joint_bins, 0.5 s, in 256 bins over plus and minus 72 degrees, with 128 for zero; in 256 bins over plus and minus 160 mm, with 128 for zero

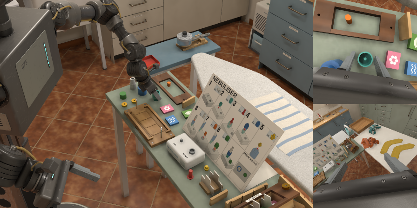R joints 30 107 -20 143 -41 -18 -52, 449 -424 471, 81 15 -56, 16 -99 -2, 110. L joints 39 69 -82 102 -32 -46 -43, 426 521 33, 38 27 -89, 59 -81 0, 56. Torso joints 916. Camera 705 -917 1213, -14 75 -65, 98 18 -1

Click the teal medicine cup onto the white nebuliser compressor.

128 128 128 128 128 128 128 255 128 128 128 128 128 128 128 63 128
